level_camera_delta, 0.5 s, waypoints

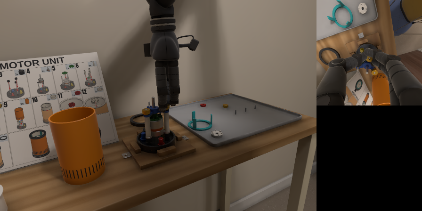R 13 171 523, 0 100 0, 6 0 -100, 0, tips 0 -17 174, 15 -5 171, -15 17 178. Base. Camera 307, -2 32 95, 100 7 0

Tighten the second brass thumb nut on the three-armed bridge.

R499500494501576500499t500501500i500501501m500499500 B500500500
